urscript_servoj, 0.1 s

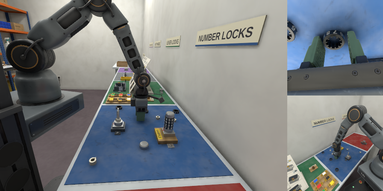R joints 65 43 113 1 25 5, 231 -374 18, 0 1 -100, -95 -33 0, 45. Torso joints 529. Base. Camera -374 -503 338, 93 18 -32, 20 -98 5
servoj([1.1428, 0.7474, 1.9635, 0.0107, 0.4353, 0.0855])
rq_move(134)
set_torso([0.529])
set_base([0.000, 0.000, 0.0000])

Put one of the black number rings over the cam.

servoj([1.1424, 0.7466, 1.9642, 0.0107, 0.4355, 0.0861])
rq_move(230)
